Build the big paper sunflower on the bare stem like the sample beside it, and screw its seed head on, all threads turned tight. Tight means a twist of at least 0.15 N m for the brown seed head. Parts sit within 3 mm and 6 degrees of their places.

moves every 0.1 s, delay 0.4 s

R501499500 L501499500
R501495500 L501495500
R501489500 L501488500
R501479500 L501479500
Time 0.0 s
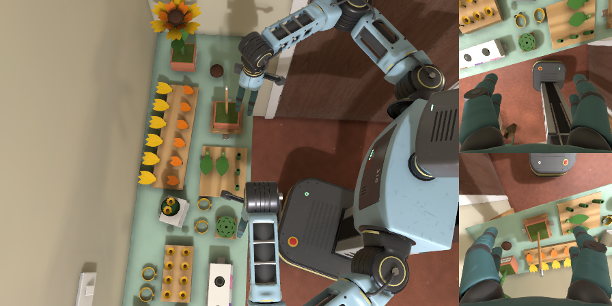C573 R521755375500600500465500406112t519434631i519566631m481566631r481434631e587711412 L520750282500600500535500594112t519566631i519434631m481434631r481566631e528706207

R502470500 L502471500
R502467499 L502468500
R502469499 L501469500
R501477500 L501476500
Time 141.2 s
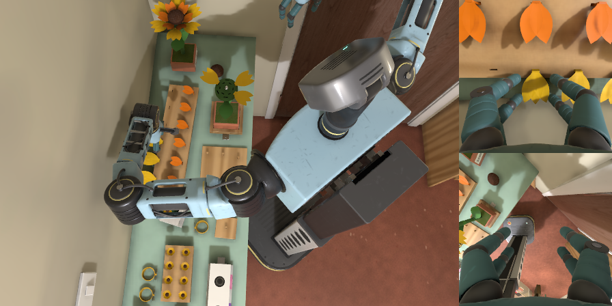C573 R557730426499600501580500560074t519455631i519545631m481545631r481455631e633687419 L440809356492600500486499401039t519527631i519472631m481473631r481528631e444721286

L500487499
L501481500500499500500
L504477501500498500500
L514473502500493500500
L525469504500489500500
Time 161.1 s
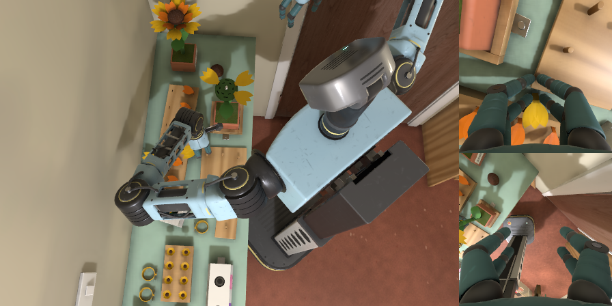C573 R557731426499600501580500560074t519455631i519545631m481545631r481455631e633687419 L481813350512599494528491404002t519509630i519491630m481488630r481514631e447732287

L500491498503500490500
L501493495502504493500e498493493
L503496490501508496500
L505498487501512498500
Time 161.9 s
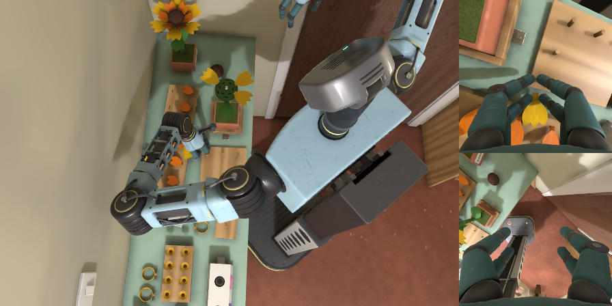C573 R557731426499600501580500560074t519455631i519545631m481545631r481455631e633687419 L482809348529596498520492402002t519509630i519491630m481488630r481514631e446728281

L507501483500516500500
L507501485500514500500
L505501488500511501500
L504502492500507501500
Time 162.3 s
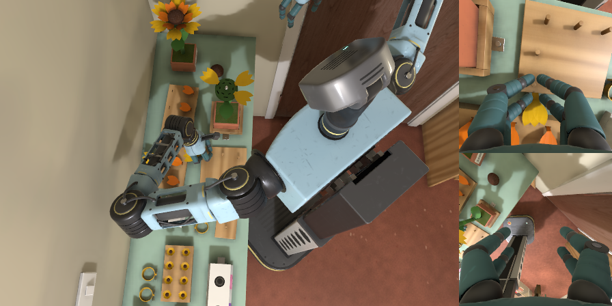C573 R557730426499600501580500560074t519455631i519545631m481545631r481455631e633687419 L484809342528596493501492400002t519509630i519491630m481488630r481514631e446728279

L502502496
L501502498500501501500
hold
hold
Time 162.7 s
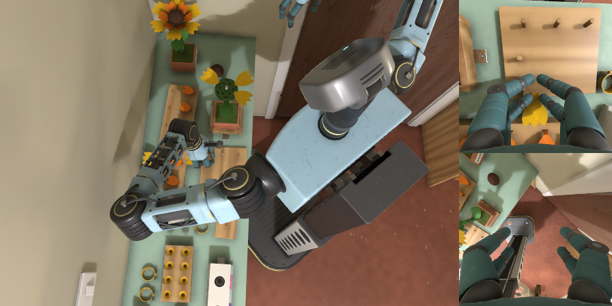C573 R557730426499600501580500560074t519455631i519545631m481545631r481455631e633687419 L486810338526596489487492401002t519509630i519491630m481488630r481514631e446728278

hold
hold
hold
hold
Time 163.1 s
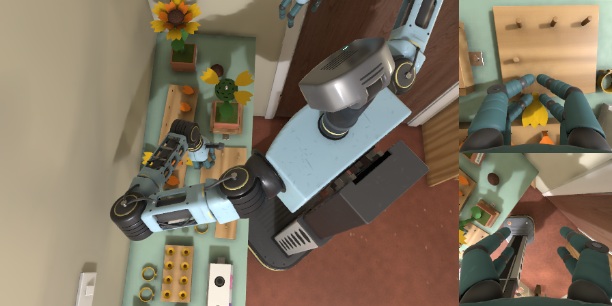C573 R557730426499600501580500560074t519455631i519545631m481545631r481455631e633687419 L486810338525596489486492401002t519509630i519491630m481488630r481514631e447728278

Lt500501500i500499500m500501500r500498499
Lt500505501i500495501m500498501r500502500
Lt500509501i500490501m500493501r500505500
Lt500509501i500490501m500493500r500506500
Lm500494500
Lt500503500
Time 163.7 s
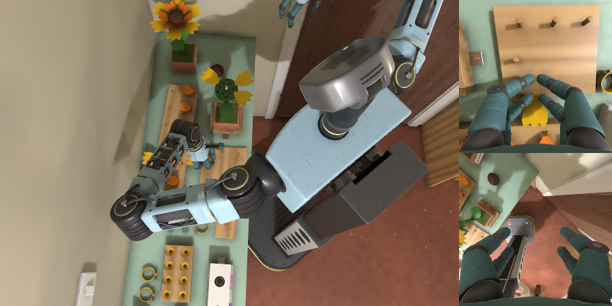C573 R557730426499600501580500560074t519455631i519545631m481545631r481455631e633687419 L486810338525596489486492401004t519511630i519490630m481487631r481514631e447728278

hold
hold
L500496499m500499500
L500490499
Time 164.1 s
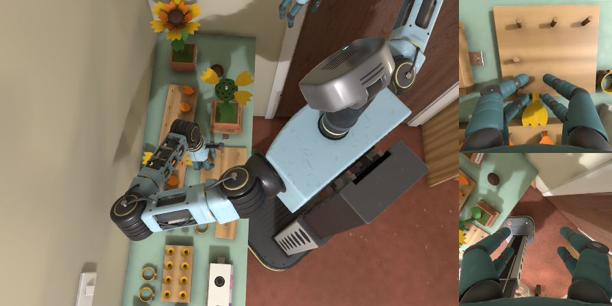C573 R557730426499600501580500560074t519455631i519545631m481545631r481455631e633687419 L486810338525596489486492401023t519520631i519481631m481481631r481520631e447728278

L500482500
L500477500
L500471500
L500464499
L500461499
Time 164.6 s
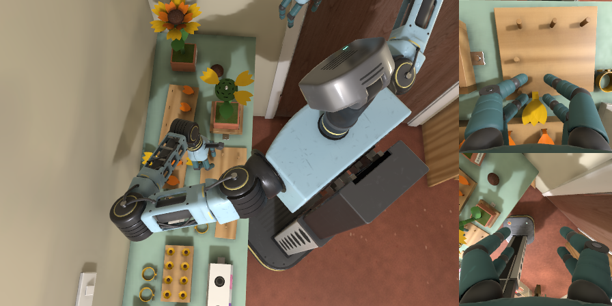C573 R557731426499600501580500560074t519455631i519545631m481545631r481455631e633687419 L486808338525596489487492401023t519520631i519480631m481480631r481520631e446727277

L501463499
L501470499
L501479500
L500488499
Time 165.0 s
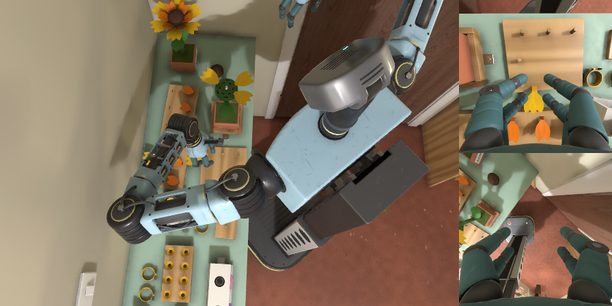C573 R557731426499600501580500560074t519455631i519545631m481545631r481455631e633687419 L486797338525596489487492401024t519520631i519480631m481480631r481520631e446723275

hold
hold
hold
hold
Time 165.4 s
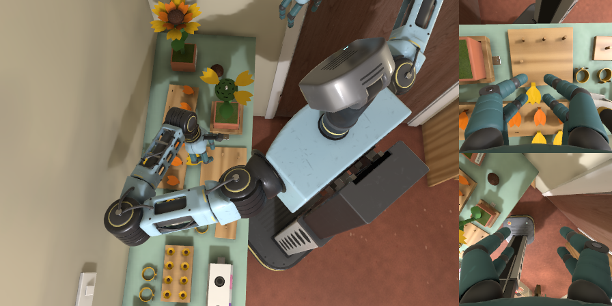C573 R557731426499600501580500560074t519455631i519545631m481545631r481455631e633687419 L486789338525596489487492401024t519520631i519480631m481480631r481520631e445721274

hold
B500502501
B500503502
hold
L500500499
hold
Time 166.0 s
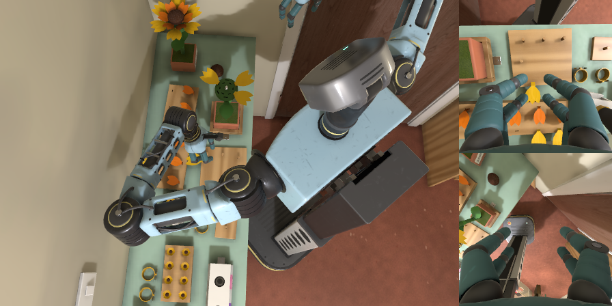C573 R557731426499600501580500560074t519455631i519545631m481545631r481455631e632687419 L486788338525596489487492401024t519520631i519480631m481480631r481520631e445721273

hold
L495505501500500499500t500510500i500490500m500491500r500510500
L488511501501500497500t500511500i500489500m500490500r500511500
L480519503502501490500m500491500
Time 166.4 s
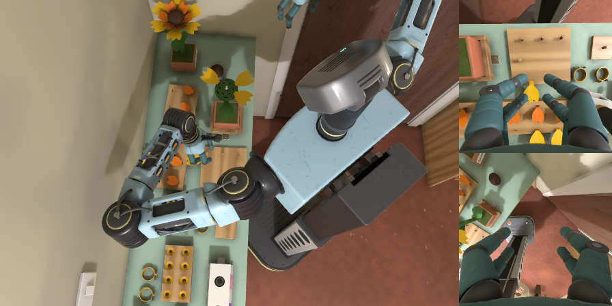C573 R556730425499600501580500560074t519455631i519545631m481545631r481455631e632687419 L485788337525596489487492401024t519520631i519480631m481480631r481520631e445721273

L475524504502501484500
L473526505503501481500
L474524504503501482500
L479519503503501487500
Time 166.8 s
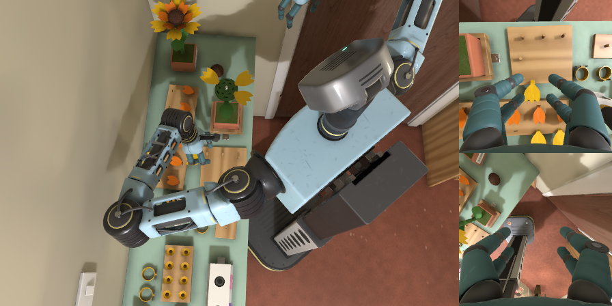C573 R556730425499600501580500560074t519455631i519545631m481545631r481455631e632687419 L482791338529595489486493401042t519530631i519471631m481472631r481529631e445721272

L485514501502501492500
L491509501
L496504500500500499500
hold
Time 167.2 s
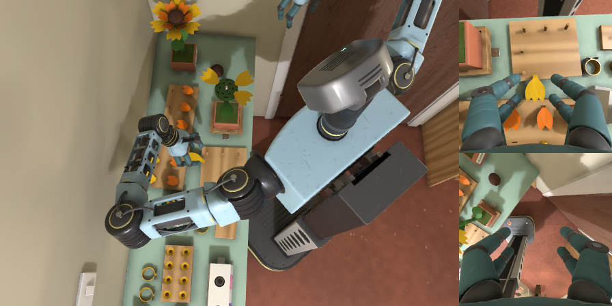C573 R556731425499600501580500560074t519455631i519545631m481545631r481455631e632687419 L474799339548587491484498401045t519531631i519469631m481470631r481531631e446724273

hold
hold
hold
L501500499
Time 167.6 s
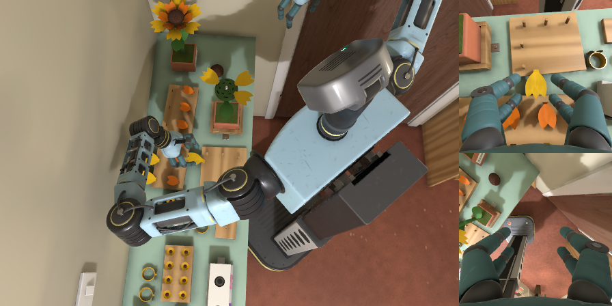C573 R556730425499600501580500560074t519455631i519545631m481545631r481455631e632687419 L471802340551586491483499401045t519531631i519469631m481470631r481531631e446725274

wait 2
L505507498501500502500
L510514497501500503500
L513519496
L513519497
L510515498
hold
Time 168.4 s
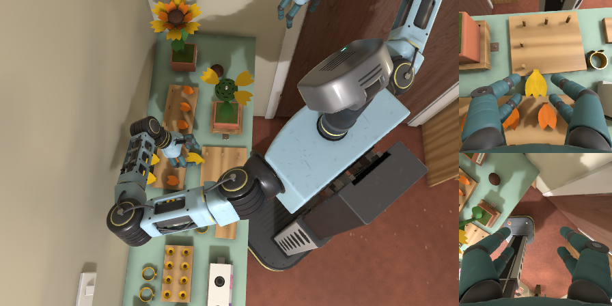C573 R556730425499600501580500560074t519455631i519545631m481545631r481455631e632687419 L472804340549586491483500401045t519531631i519469631m481470631r481531631e446726274

L503503499
hold
hold
hold
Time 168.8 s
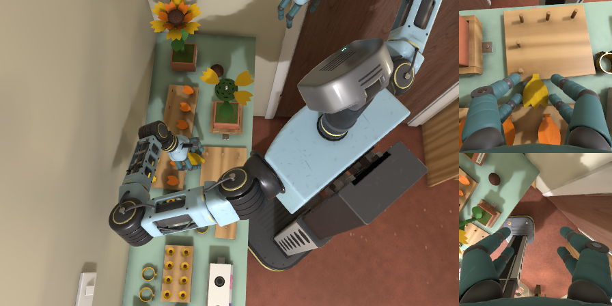C573 R556730425499600501580500560074t519455631i519545631m481545631r481455631e632687419 L476809339549587491483500401045t519531631i519469631m481470631r481531631e446728275

hold
Lt500495500i500505500m500505500r500495500
hold
Lt500495500i500506500m500505500r500495500
Lt500499500i500502500m500501500r500499500
Lt500499499i500503499m500503499r500498499
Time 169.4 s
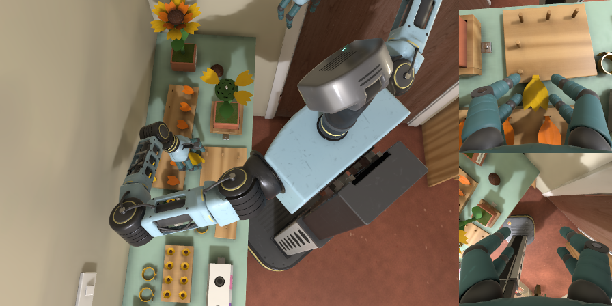C573 R556730425499600501580500560074t519455631i519545631m481545631r481455631e632687419 L476809339549587492483500401044t519530631i519470631m481470631r481530631e446728274

Lt500498499i500503499r500497499
Lt500498500r500497500
Lm500503500r500497500
hold
hold
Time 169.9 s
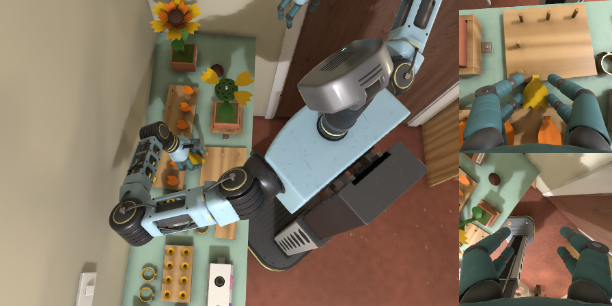C573 R556730425499600501580500560074t519455631i519545631m481545631r481455631e632687419 L476809339549587492483500401033t519525630i519476631m481474631r481526631e446728274

L500497499
L500491499
L501483500500500501500
L502476502500499502500
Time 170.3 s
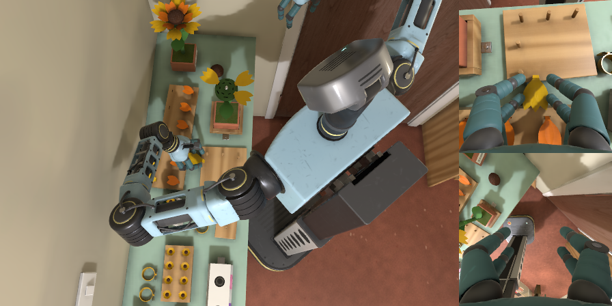C573 R556730425499600501580500560074t519455631i519545631m481545631r481455631e632687419 L476809339549587492483500401031t519524631i519477631m481475631r481526631e446728274

L504468507501495505500
L507461516501489509500
L511453525501484512500
L516445534500481513500e494487516
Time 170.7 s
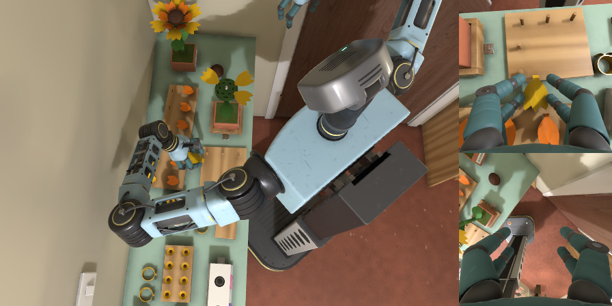C573 R556730425499600501580500560074t519455631i519545631m481545631r481455631e632687419 L476805339548587492484500401031t519524631i519477631m481475631r481526631e446726273

L518438538499480513500e492486526
L520434540499481512500
L520432539499483512500
L521431539498484511500
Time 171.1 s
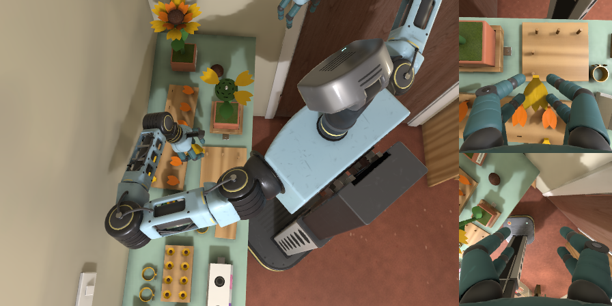C573 R556730425499600501580500560074t519455631i519545631m481545631r481455631e632687419 L479791346538593499499500400031t519524631i519477631m481475631r481526631e445722273

L520432536498484510500
L519436534498484508500
L517443529498486506500
L515453524498488504500e506477540
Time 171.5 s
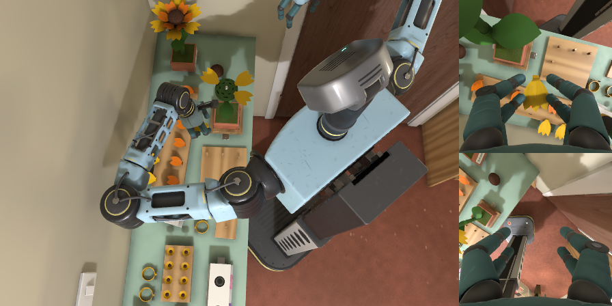C573 R556731425499600501580500560074t519455631i519545631m481545631r481455631e632687419 L485769360524597504519500402031t519524631i519477631m481475631r481526631e443717286

L511466518499491503500
L508479512500493501500
L505492507
L503502503
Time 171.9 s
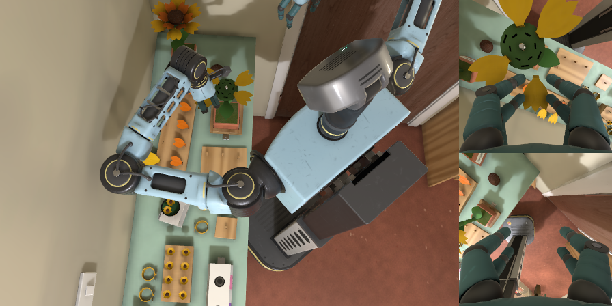C573 R556731425499600501580500560074t519455631i519545631m481545631r481455631e632687419 L490749370515599505536499407031t519524631i519477631m481475631r481526631e444710303

L501506501
L500506499
L500503499500500500500
hold
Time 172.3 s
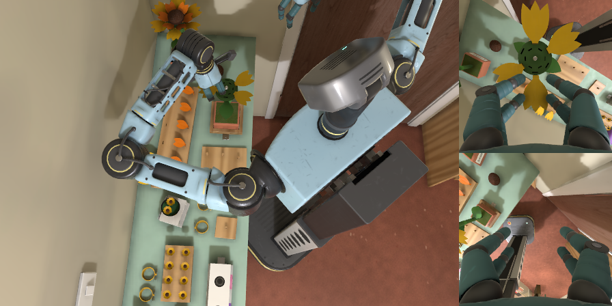C573 R556731425499600501580500560074t519455631i519545631m481545631r481455631e632687419 L493745374513599505541500409031t519524631i519477631m481475631r481526631e445707308

hold
hold
hold
hold
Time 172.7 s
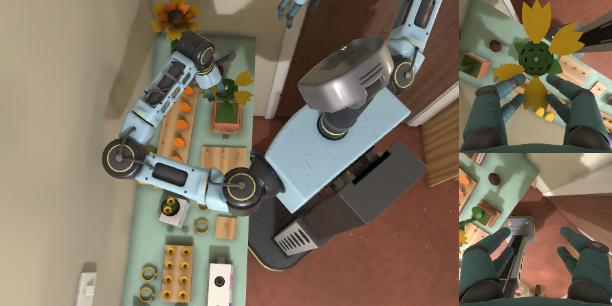C573 R556731425499600501580500560074t519455631i519545631m481545631r481455631e632687419 L493746374513599505541499409031t519524631i519477631m481475631r481526631e445708308

hold
hold
L500500498
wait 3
L501501498
L501503498
L501505498
L501505499
L500505499
L500505499
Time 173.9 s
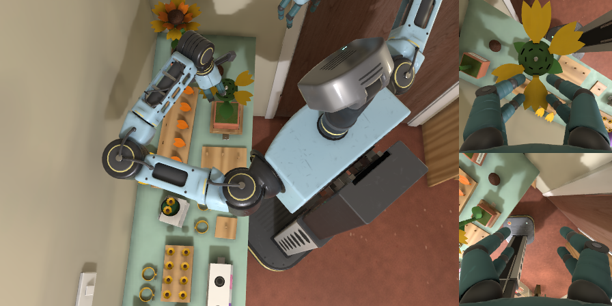C573 R556731425499600501580500560074t519455631i519545631m481545631r481455631e632687419 L493747374513599505541499409031t519524631i519477631m481475631r481526631e445708307

L500506499500499500500
L500507498
L501507498
L501506498
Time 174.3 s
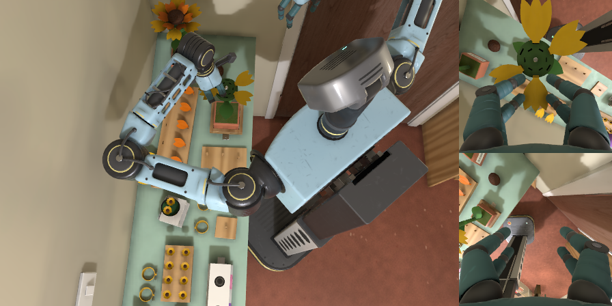C573 R556731425499600501580500560074t519455631i519545631m481545631r481455631e632687419 L493748374513599505541499409031t519524631i519477631m481475631r481526631e445709307

L501504499
hold
hold
L500500499
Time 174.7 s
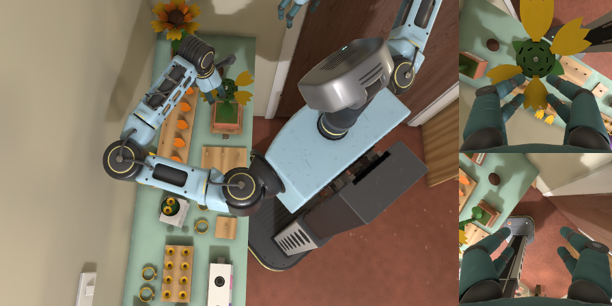C573 R556731425499600501580500560074t519455631i519545631m481545631r481455631e632687419 L493751374513599505542499409031t519524631i519477631m481475631r481526631e445710307

hold
hold
hold
Lt500501500m500502500r500498500
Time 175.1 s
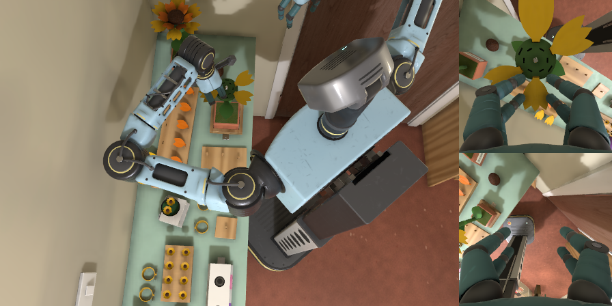C573 R556731425499600501580500560074t519455631i519545631m481545631r481455631e632687419 L493751374513599505542499409031t519524631i519477631m481475631r481526631e445710307

Lt500502500i500497500m500499500r500500499
Lt500504500i500495501m500497500r500502500
Lt500504500i500495501m500497500r500503500
hold
Li500498500
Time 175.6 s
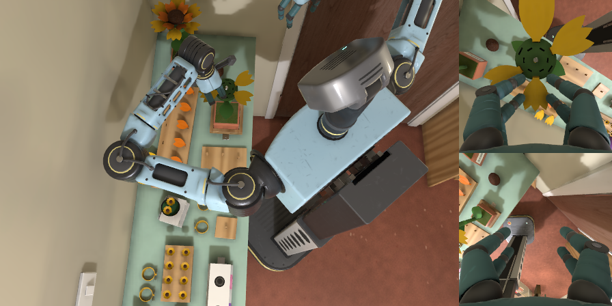C573 R556731425499600501580500560074t519455631i519545631m481545631r481455631e632687419 L493752374513599505542499409032t519525631i519477631m481475631r481526631e445710307

L500495499
L500488499
L499482498
L497480498
L491484495500502500500
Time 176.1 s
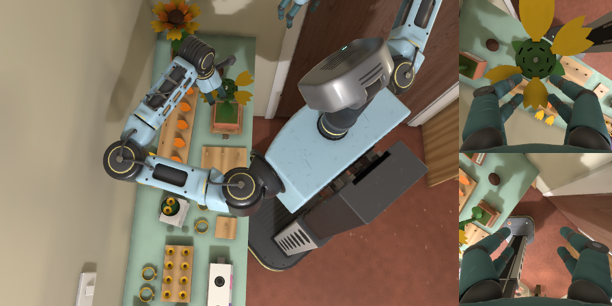C573 R556731425499600501580500560074t519455631i519545631m481545631r481455631e632687419 L493752374513599505542499409040t519529631i519472631m481472631r481528631e445710307

L481492493500506501500
L470504488499509502500
L459516484499513504500
L452528479498514505500
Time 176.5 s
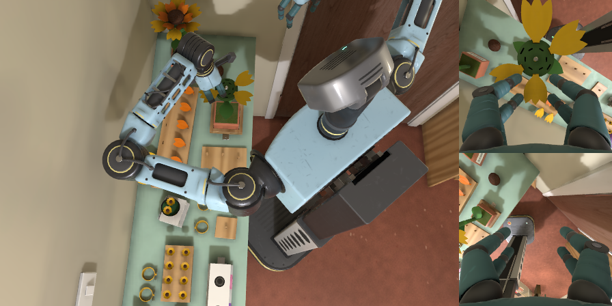C573 R556731425499600501580500560074t519455631i519545631m481545631r481455631e632687419 L492746373513599505542499409041t519529631i519472631m481472631r481529631e445708307

L448537475499515506500
L448544472499514506500
L449548470499514506500
L452552468499514506500e501508461
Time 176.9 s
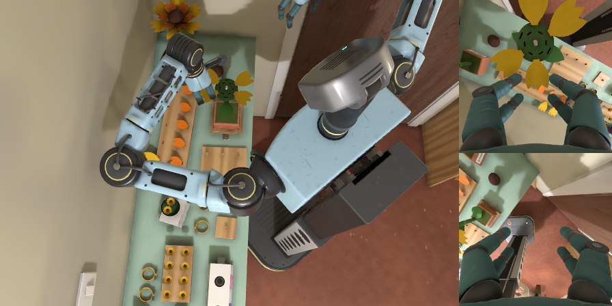C573 R556731425499600501580500560074t519455631i519545631m481545631r481455631e632687419 L482748370511599504532500405041t519529631i519472631m481472631r481529631e443710299

L455554468499513506500
L458556467499513506500
L461557467500513506500
L464557467500513506500
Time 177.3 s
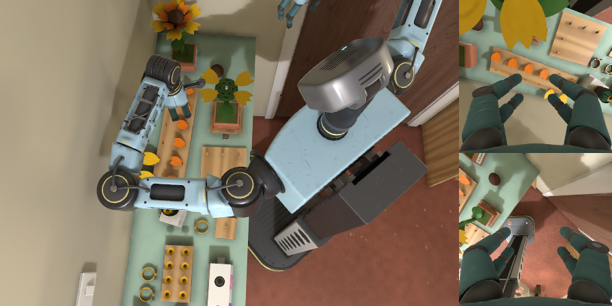C573 R556730425499600501580500560074t519455631i519545631m481545631r481455631e632687419 L464762362506600501516500401041t519529631i519472631m481472631r481529631e442714285

L468555467500513506500
L472550470500511506500
L478543474501509505500
L483534480501506504500
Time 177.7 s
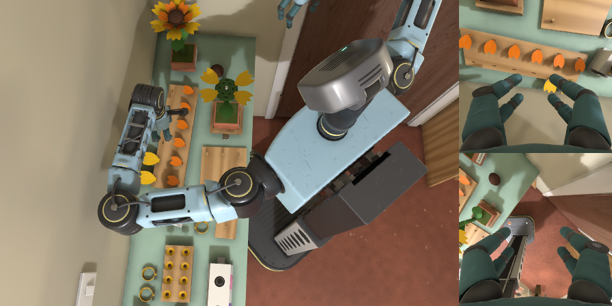C573 R556730425499600501580500560074t519455631i519545631m481545631r481455631e632687419 L450781351500600500501500400041t519529631i519472631m481472631r481529631e444717274

L488524485
L492515491500502501500
L496507495
hold
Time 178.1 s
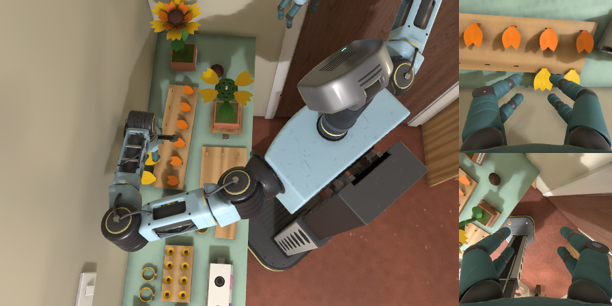C573 R556730425499600501580500560074t519455631i519545631m481545631r481455631e632687419 L440798342494600501489500401041t519529631i519472631m481472631r481529631e446719269

hold
hold
hold
hold
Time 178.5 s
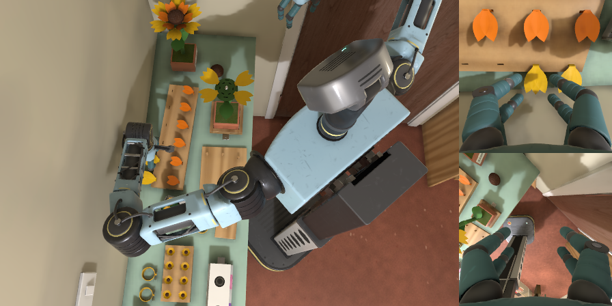C573 R556730425499600501580500560074t519455631i519545631m481545631r481455631e632687419 L437803339493600501486500401041t519529631i519472631m481472631r481529631e446719268

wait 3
L501500500
hold
hold
L501499500
hold
hold
L501505500500500501500t500502500i500498500m500498500r500502500
L501512500
L501516500m500498500
L501515499
L501510499
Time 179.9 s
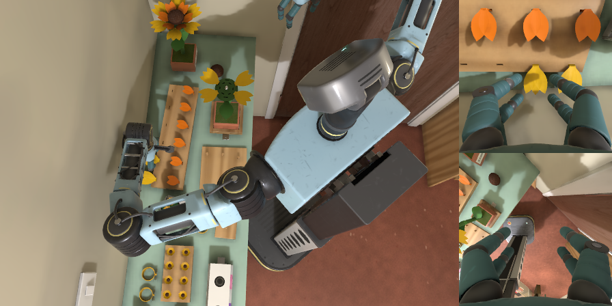C573 R556730425499600501580500560074t519455631i519545631m481545631r481455631e632687419 L437803339493600501486500401041t519529631i519471631m481472631r481529631e446719268

L501506499
hold
hold
hold
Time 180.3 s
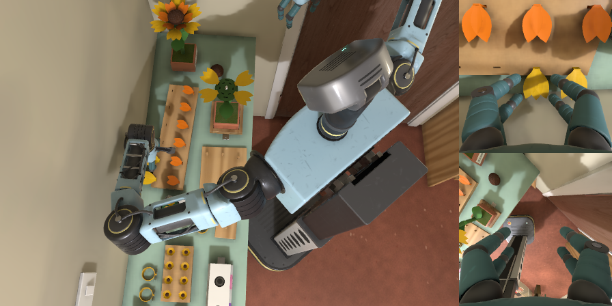C573 R556730425499600501580500560074t519455631i519545631m481545631r481455631e632687419 L437808339492600501486500401044t519530631i519470631m481470631r481530631e446721269

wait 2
Lt500495500i500505500m500505500r500495500
hold
Lt500498500i500501500m500501500r500498500
Lt500499500i500503500m500503500r500497500
L500496499t500499500i500503499m500504499
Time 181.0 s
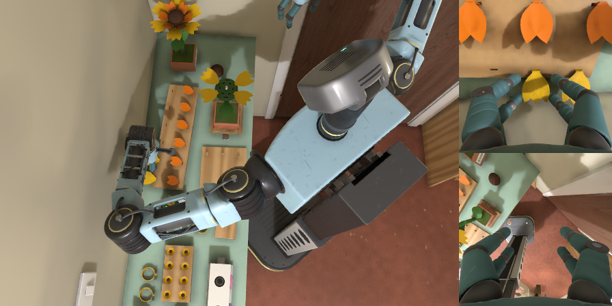C573 R556730425499600501580500560074t519455631i519545631m481545631r481455631e632687419 L437809340492600501486500401044t519530631i519470631m481470631r481530631e446722270

L500491499m500504499
L500484501
L501478503500501500500i500499500m500501500r500498500
L504471509500504500500
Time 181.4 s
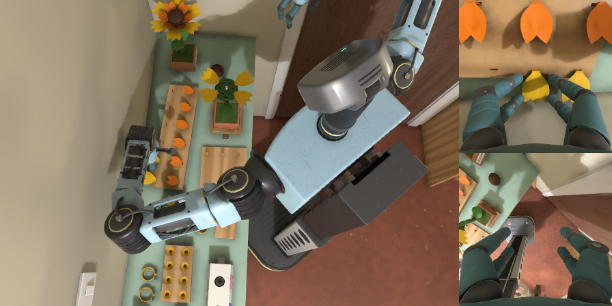C573 R556730425499600501580500560074t519455631i519545631m481545631r481455631e632687419 L437809339492600501486500401037t519527631i519474631m481473631r481527631e446721269

L508464517500509500500e496490508
L514456526500515500500r500497499
L519448535499521500500
L525443540499525500500
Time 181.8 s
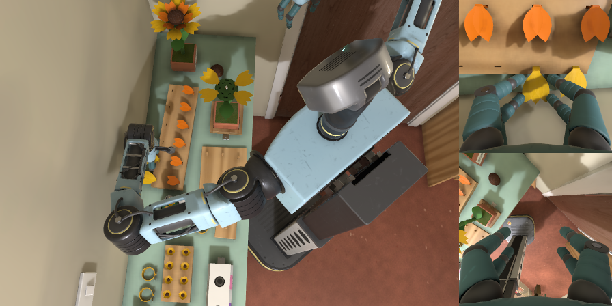C573 R556730425499600501580500560074t519455631i519545631m481545631r481455631e632687419 L437804340492600501485500401034t519526631i519476630m481474631r481527631e446720268

L529441544500527500500m500502500r500497500
L532442544500527499500
L535443544500527499500
L538445544500527499500m500503499
